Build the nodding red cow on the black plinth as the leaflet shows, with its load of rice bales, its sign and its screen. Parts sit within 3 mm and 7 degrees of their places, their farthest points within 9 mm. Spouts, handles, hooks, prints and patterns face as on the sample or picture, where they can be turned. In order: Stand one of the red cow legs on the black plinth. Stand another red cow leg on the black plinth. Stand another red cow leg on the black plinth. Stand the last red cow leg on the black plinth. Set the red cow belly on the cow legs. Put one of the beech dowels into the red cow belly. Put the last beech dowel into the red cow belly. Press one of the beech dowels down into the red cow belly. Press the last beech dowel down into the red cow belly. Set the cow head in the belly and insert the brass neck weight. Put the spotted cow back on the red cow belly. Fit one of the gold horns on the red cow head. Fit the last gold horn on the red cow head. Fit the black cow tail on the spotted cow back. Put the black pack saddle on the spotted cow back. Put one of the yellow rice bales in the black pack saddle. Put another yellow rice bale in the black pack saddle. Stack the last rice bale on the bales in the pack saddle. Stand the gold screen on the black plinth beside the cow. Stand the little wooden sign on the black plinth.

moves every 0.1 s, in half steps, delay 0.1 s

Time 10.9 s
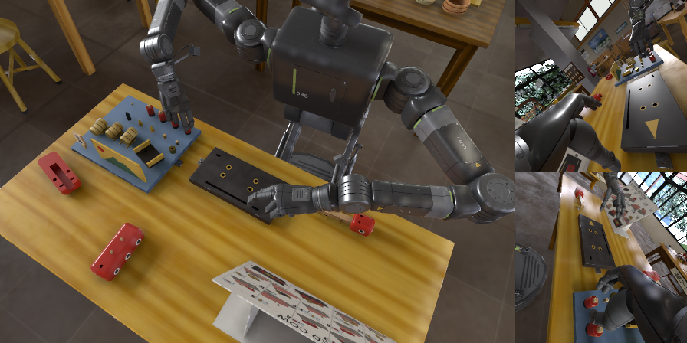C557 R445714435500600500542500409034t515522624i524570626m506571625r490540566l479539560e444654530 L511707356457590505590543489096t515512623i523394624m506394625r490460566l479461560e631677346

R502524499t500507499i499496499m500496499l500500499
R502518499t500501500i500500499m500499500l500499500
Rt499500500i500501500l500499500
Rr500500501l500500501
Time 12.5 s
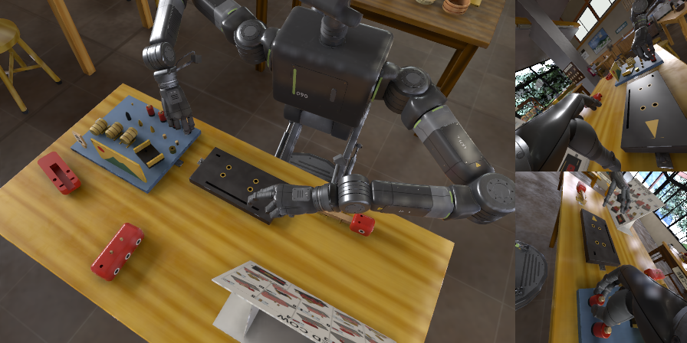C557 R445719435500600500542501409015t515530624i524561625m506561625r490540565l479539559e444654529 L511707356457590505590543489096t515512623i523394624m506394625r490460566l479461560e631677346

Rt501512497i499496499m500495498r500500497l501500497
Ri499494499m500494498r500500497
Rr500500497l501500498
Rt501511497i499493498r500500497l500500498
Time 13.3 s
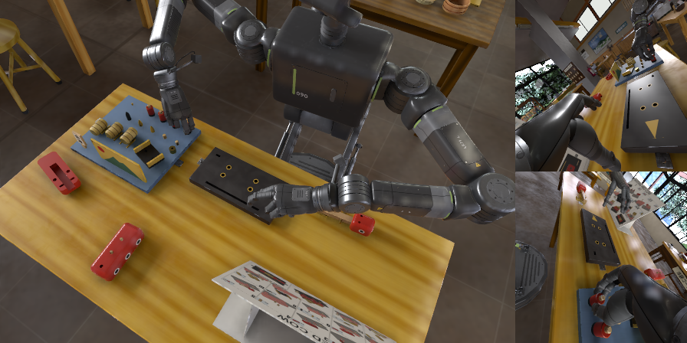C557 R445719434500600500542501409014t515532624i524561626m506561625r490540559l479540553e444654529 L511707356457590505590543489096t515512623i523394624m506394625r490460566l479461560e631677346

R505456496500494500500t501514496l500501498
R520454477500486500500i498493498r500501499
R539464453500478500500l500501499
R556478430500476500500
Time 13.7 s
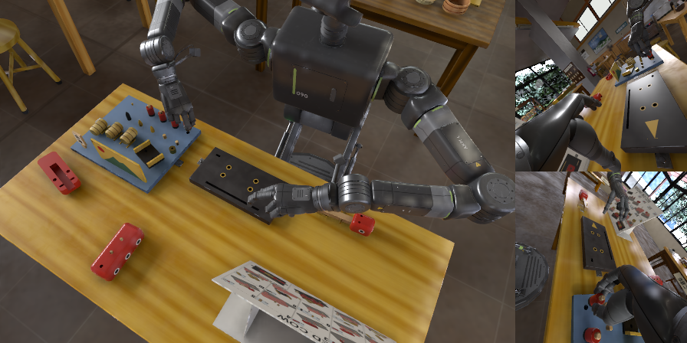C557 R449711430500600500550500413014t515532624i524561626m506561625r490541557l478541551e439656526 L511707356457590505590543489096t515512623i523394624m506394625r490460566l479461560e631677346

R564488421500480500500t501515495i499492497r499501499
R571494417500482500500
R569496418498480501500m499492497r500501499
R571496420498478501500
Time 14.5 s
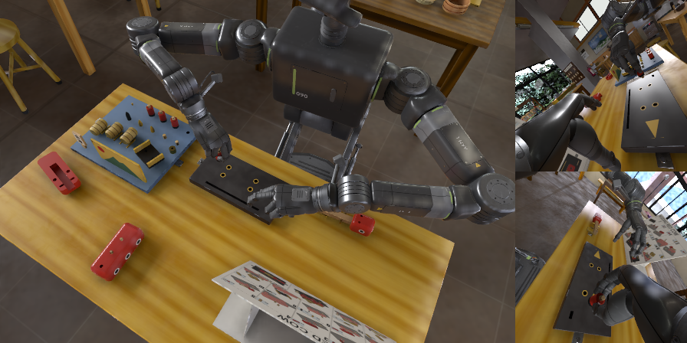C557 R478709397499600501574501433013t515532624i524560625m506561625r490543556l478542551e416674474 L511707356457590505590543489096t515512623i523394624m506394625r490460566l479461560e631677346

R581498429497482500500
R580500433498480501500
R573504441498478501500
R547516462500482500500
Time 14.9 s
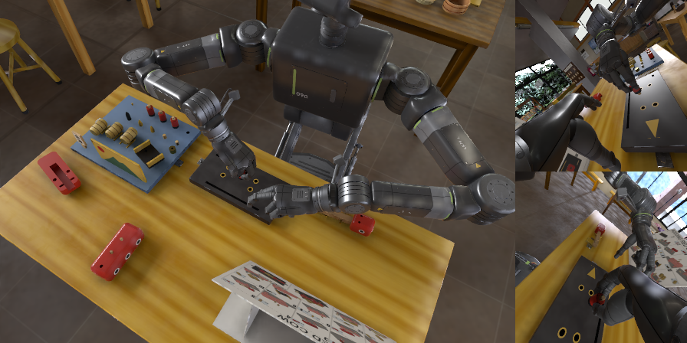C557 R494710383498600500583501444013t515532624i524560625m506561625r490543556l478542551e420679447 L511707356457590505590543490096t515512623i523394624m506394625r490460566l479461560e631677346

R519526486499488498500
R504520499
R500508503
R500500503
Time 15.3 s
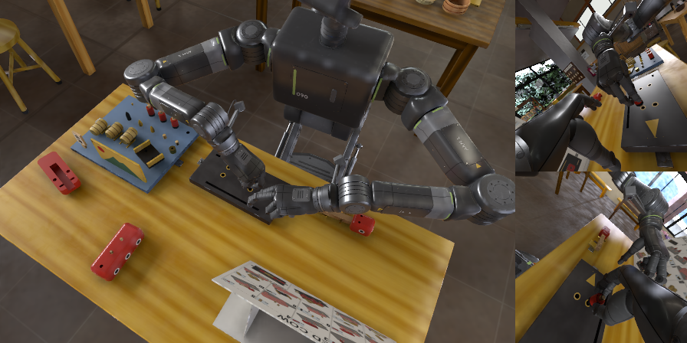C557 R496714381499600499586501449013t515532624i524560625m506561625r490543556l478542551e421682444 L511707356457590505590543489096t515512623i523394624m506394625r490460566l479461560e631677346

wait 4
R500498503
hold
R500498503
hold
hold
R503502503497498500500
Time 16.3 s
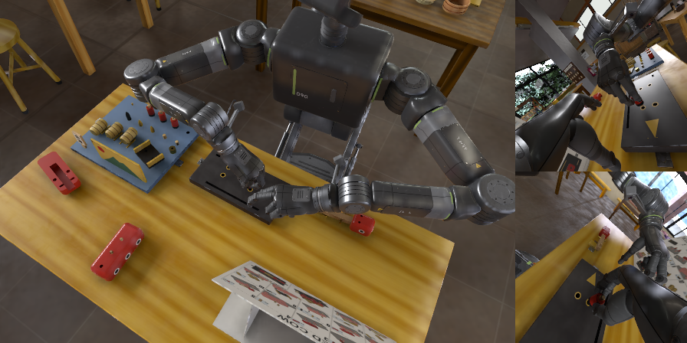C557 R496714381499600499586500449013t515532624i524560625m506561625r490543556l478542551e421682445 L511707356457590505590543490096t515512623i523394624m506394625r490460566l479461560e631677346

R503506503494498500500
R501506504
R500504503
R500504503
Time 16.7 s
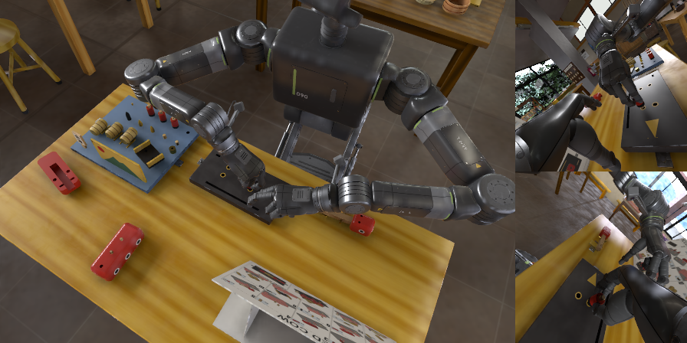C557 R496715381499600497586499449013t515532624i524560625m506561625r490543556l478542551e421683446 L511707356457590505590543490096t515512623i523394624m506394625r490460566l479461560e631677346

R501504502
R501502502
R501502502
hold
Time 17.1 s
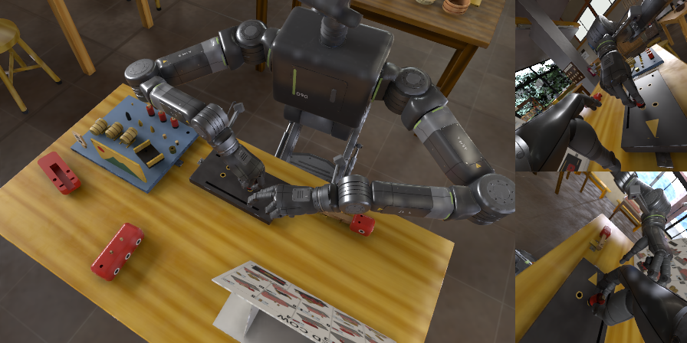C557 R496716381499600497586499449013t515532624i524560625m506561625r490543556l478542551e421683446 L511707356457590505590543490096t515512623i523394624m506394625r490460566l479461560e631677346

hold
R500508500
R498514501500500497500
R500516503
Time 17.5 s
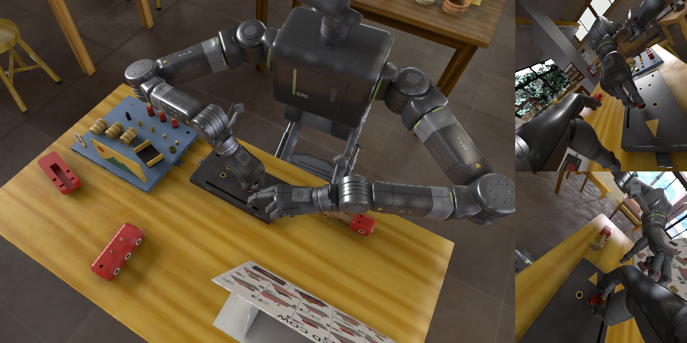C557 R496717381500600496586498449013t515532624i524560625m505561625r490543556l478542551e421684447 L511707356457590505590543490096t515512623i523394624m506394625r490460566l479461560e631677346

R500516503500500497500
R500516503
hold
hold
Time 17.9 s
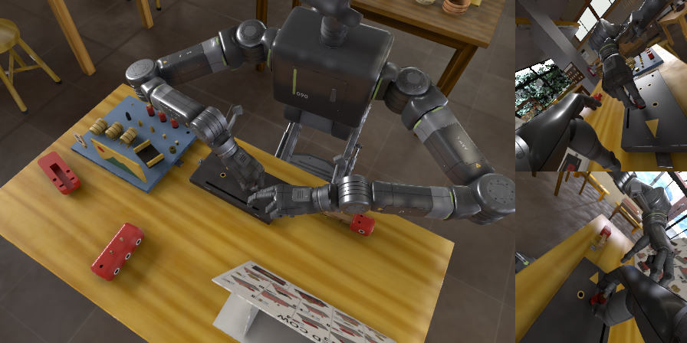C557 R496718381501600496586497449013t515532624i524560625m506560625r490543556l478542551e421685448 L511707356457590505590543490096t515512623i523394624m506394625r490460566l479461560e631677346

Rt502518494i497491497m501492496
Rt502523492i497488496m500489495
R497514503t502524491
R497518503
Rt503524491
Ri497487495m500488495
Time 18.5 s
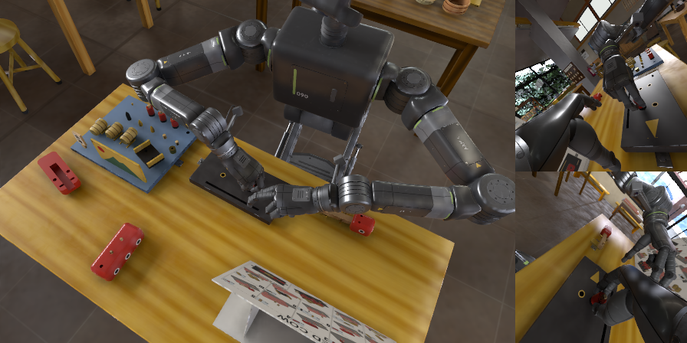C557 R496719381502600496586497450012t515533624i524560625m505561625r490543556l478542551e421685448 L511707356457590505590543490096t515512623i523394624m506394625r490460566l479461560e631677346

hold
hold
R500504503t501512496i499494498m500494498
R501498502t500501500i501500500m500499500
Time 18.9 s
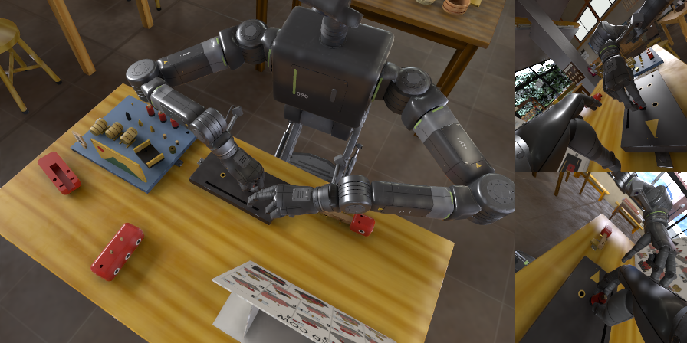C557 R496719381501600496586497449013t515532624i524560625m505561625r490543556l478542551e421685448 L511707356457590505590543490096t515512623i523394624m506394625r490460566l479461560e631677346

R501496502500500500500t500499500i500501500m500501500
Rt500499500i500502500m500502500
Rt500499500i499502500m500502500
Rt500498500i500502500m500502500
Rt500491500i500509500m500509500r500500503l501498502
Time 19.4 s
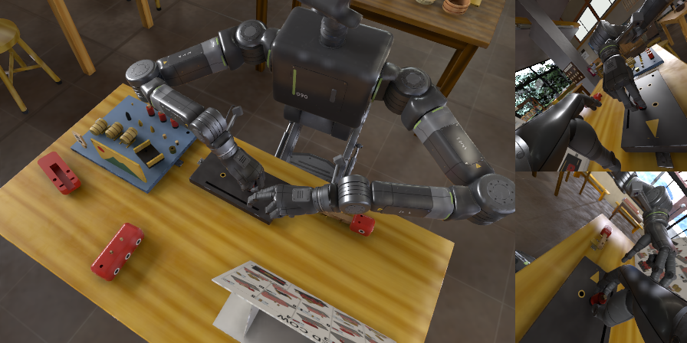C557 R496719381501600496586497449018t515530624i524563625m505564625r490543556l478542551e421685448 L511707356457590505590543490096t515512623i523394624m506394625r490460566l479461560e631677346

R501494502t500488500i500512500m501512500r500499504l501497503
R500474503t500491500m501509500r500498507l500498505e497482497
R500450506500504500500
R486438517500516500500r500500504l500500502
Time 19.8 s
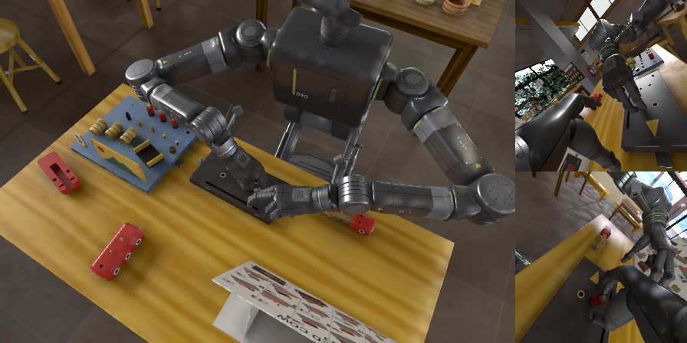C557 R496716381501600496586497449040t514519624i524575625m506575625r490541561l478539555e420682447 L511707356457590505590543490096t515512623i523394624m506394625r490460566l479461560e631677346

R469440535501526502500r500500502l501500502
R444456554501526502500r500500502
R429474570503522500500
R420488578502518499500r500500502l500500502
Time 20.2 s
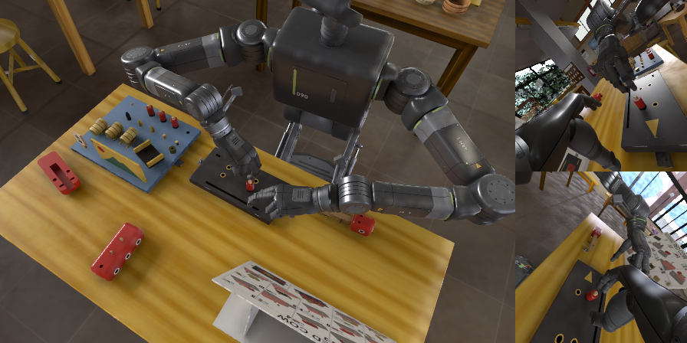C557 R488705389500600497577498436041t514519624i524575625m506575625r490541565l479539558e417676464 L511707356457590505590543490096t515512623i523394624m506394625r490460566l479461560e631677346

R421492580502516499500
R421496580503514500500
R421496577503514500500
R421498577501514502500
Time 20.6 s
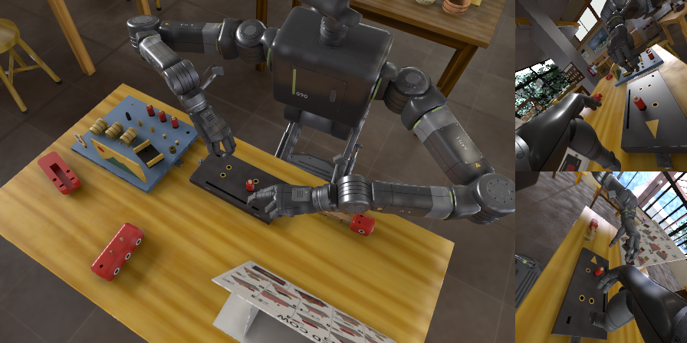C557 R469704407501600497568498427041t514519624i524575625m506575625r490541566l479539559e420668494 L511707356457590505590543490096t515512623i523394624m506394625r490460566l479461560e631677346

R420498578501514502500
R422500578503514500500e565458614
R421500580503514500500e568470600
R420502578503514500500e568474584
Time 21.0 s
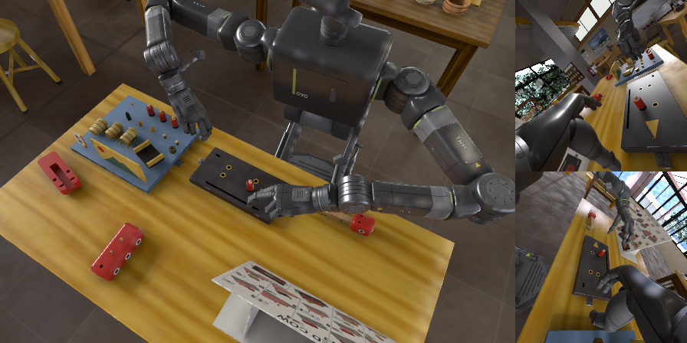C557 R454704422501600498561498421041t514519624i524575625m506575625r490541566l479539559e433659519 L511707356457590505590543490096t515512623i523394624m506394625r490460566l479461560e631677346

R420504578503516500500e566476570
R424510574503520500500
R433516566501524502500
R459528541504520502500
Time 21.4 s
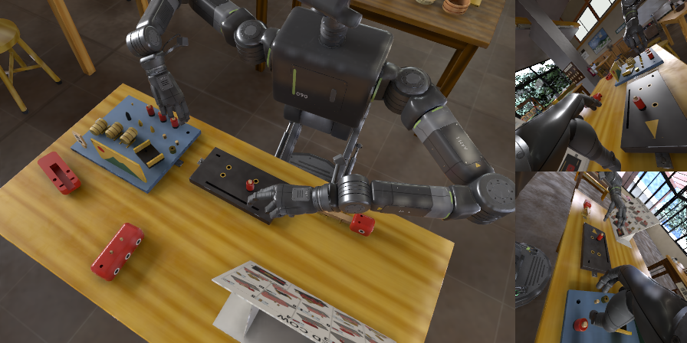C557 R436707439500600499548499412041t514519624i524575625m506575625r490541566l479539559e446655532 L511707356457590505590543489096t515512623i523394624m506394625r490460566l479461560e631677346

R485536516503514500500
R497526500501508502500
hold
hold
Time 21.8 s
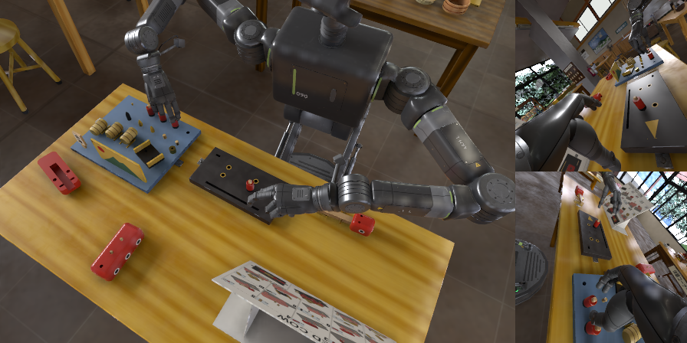C557 R434712441500600500542500409041t514519624i524575625m506575625r490541566l479539559e448654533 L511707356457590505590543489096t515512623i523394624m506394625r490460566l479461560e631677346

R503498500
hold
R504504499t501505500i500495500m500495500
R505512496
R505522496i500495500m500495500
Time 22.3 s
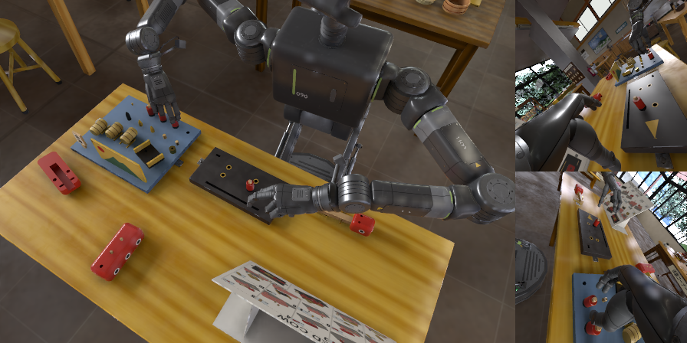C557 R434712441500600500542500409036t515521624i524573625m506572625r490541566l479539559e448654533 L511707356457590505590543489096t515512623i523394624m506394625r490460566l479461560e631677346

R503528497t500499500i499500500m501500500
R502528499t500506499i499497499m500497499r500500499
R502522499t500501500i500498500m500499500r500499500
R501512502t500504500i500498500m500498500
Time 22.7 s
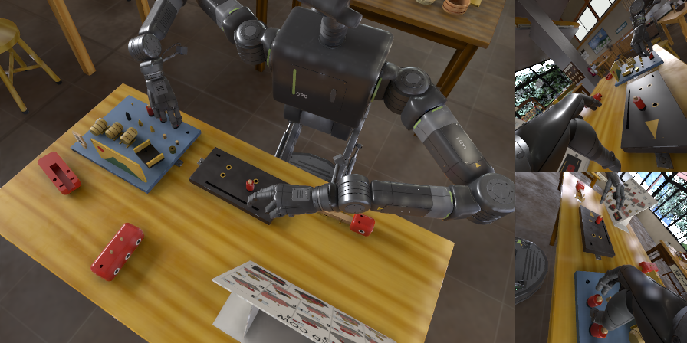C557 R435718441500600500542500409029t515525624i523569625m506569625r490541566l479539559e447654532 L511707356457590505590543489096t515512623i523394624m506394625r490460566l479461560e631677346

Rt501512497i500494499m500494498r500500498l500501498
Rt500501500i500499500m500499500r499500500l501500500
R502498499t500497501i500501501m500502501l500500501
Rt499492502i500503501r500500501
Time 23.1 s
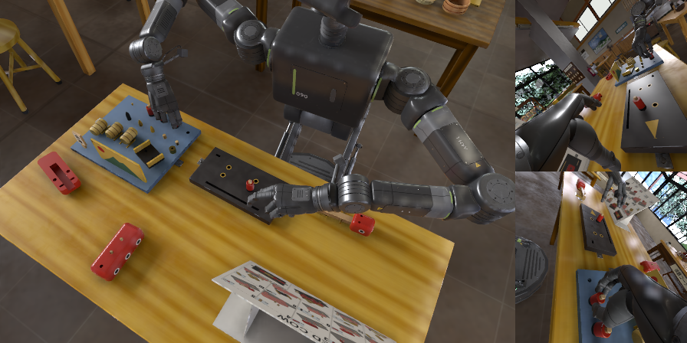C557 R435719441500600500542500409023t515529623i524567625m506567625r490540566l479539559e447654532 L511707356457590505590543489096t515512623i523394624m506394625r490460566l479461560e631677346

Rt500496501
Rt500499500
R503498497
hold
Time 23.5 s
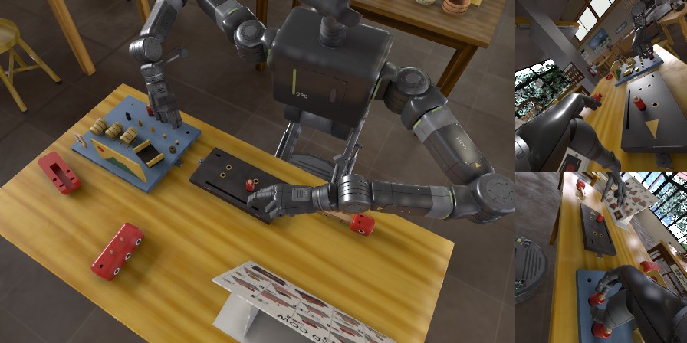C557 R435719441500600500542500409028t515525624i524568626m506569625r490540566l478539560e447654532 L511707356457590505590543489096t515512623i523394624m506394625r490460566l479461560e631677346

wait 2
Rt500505500i500494500m500495500
hold
Ri500494500m500494500
Rt500504500i500494500m500494500
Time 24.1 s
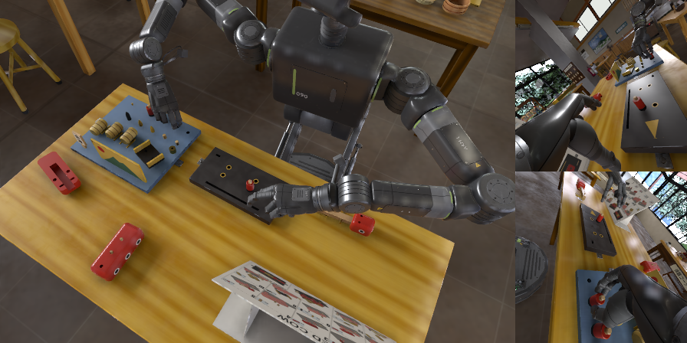C557 R435719441500600500542500409019t515529624i524563626m506564626r490540566l478539560e447654532 L511707356457590505590543489096t515512623i523394624m506394625r490460566l479461560e631677346

Ri500494500m500494500
Rt499500500i500498500m500499500
Rt500507498i499497498m500498498r500500499l501500499
Rt501513496i499495497m500495497r500500497l501500497
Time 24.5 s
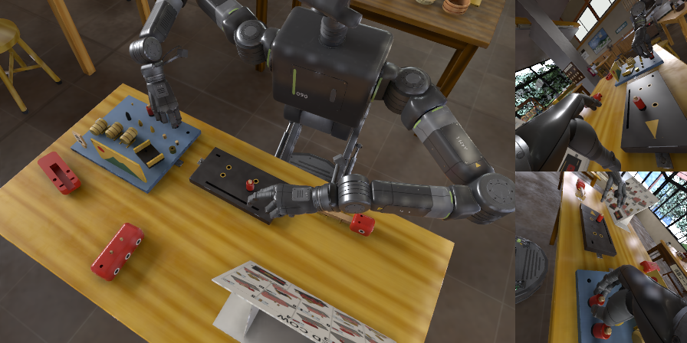C557 R435719441500600500542500409017t515529625i524560626m506561626r490540566l478539560e447654532 L511707356457590505590543489096t515512623i523394624m506394625r490460566l479461560e631677346

Rt502517495i499493497m499493497
Ri499492498r500500497l501500497
Rm499492497r500500497l501500497
Rr500500497
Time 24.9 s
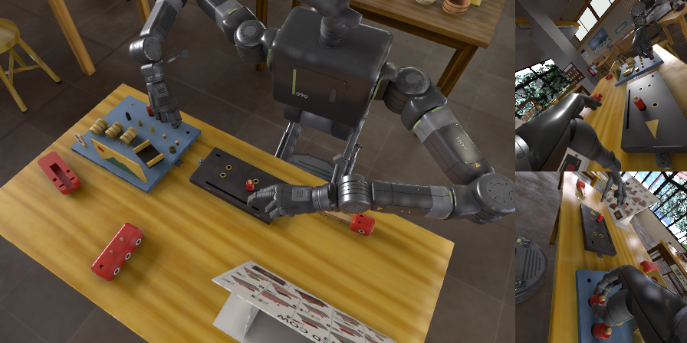C557 R435719441500600500542500409014t515532624i524560625m506561625r490540563l479539556e447654532 L511707356457590505590543489096t515512623i523394624m506394625r490460566l479461560e631677346

Ri498492497r500500497l500500498
Rr500500497l500500498
hold
R502494499502498499500r500501498l500501498
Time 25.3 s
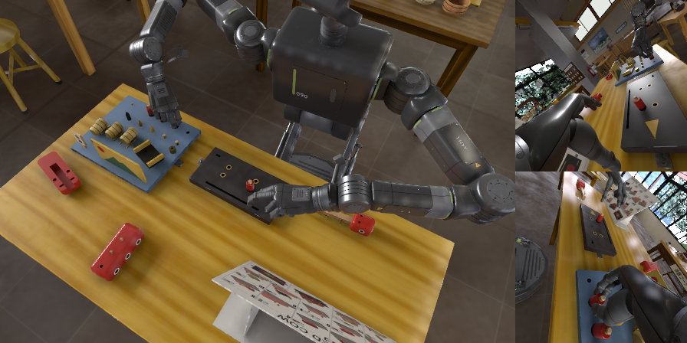C557 R435719441500600500542500409013t515531624i524559625m505560625r491540559l479539553e447654532 L511707356457590505590543489096t515512623i523394624m506394625r490460566l479461560e631677346

R502472499
R506450495500494500500
R530452471498486501500r499501499l500501499
R556468443498478501500
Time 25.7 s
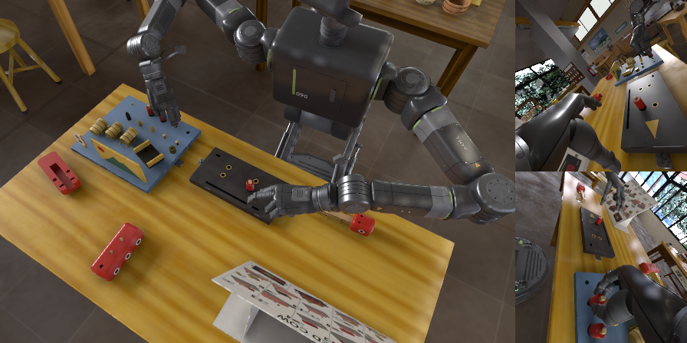C557 R436713440500600500545500411013t515531624i524559625m505560625r491541558l479540552e445654531 L511707356457590505590543489096t515512623i523394624m506394625r490460566l479461560e631677346

R573482423500478500500
R580490415500480500500r500501499l500501499
R582496415500482500500
R586496417500480500500
